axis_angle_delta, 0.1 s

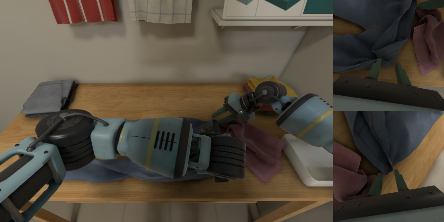R 627 -213 44, 23 54 -81, 28 76 58, 32. L 418 -149 52, 36 -17 -92, -3 -98 17, 39. Base. Head 0 45. Camera 193 0 519, 71 0 -71, 0 -100 0

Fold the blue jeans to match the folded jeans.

right position: -0.1 -0.4 0.6; rotation: -0.48 0.88 0.00 0.1
left position: -0.3 0.1 1.1
base: 0.0 0.0 0.0
